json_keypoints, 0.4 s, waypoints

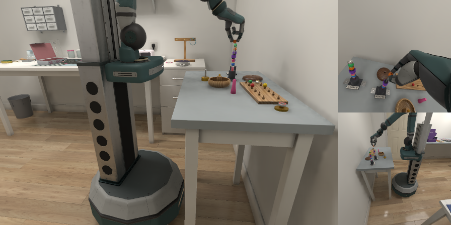R 493 137 987, 8 34 -94, 98 -18 2, 2, tips 15 35 125, 16 61 126, 7 44 68. Base. Camera 477 -845 1033, -27 88 -39, 96 28 -3
{"arm": {"points": [483.1, 96.1, 1099.5, 481.8, 138.8, 986.9, 503.6, 134.7, 987.2], "thumb": [15.3, 35.2, 124.7], "index": [15.8, 60.7, 125.8], "middle": [6.7, 44.2, 67.5]}, "base": [0.0, 0.0, 0.000]}

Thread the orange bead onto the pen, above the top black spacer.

{"arm": {"points": [486.6, 99.3, 1078.0, 486.5, 141.7, 965.3, 506.1, 138.0, 965.7], "thumb": [16.1, 40.4, 123.4], "index": [16.5, 55.3, 124.4], "middle": [6.7, 44.2, 67.7]}, "base": [0.1, 0.0, 0.000]}
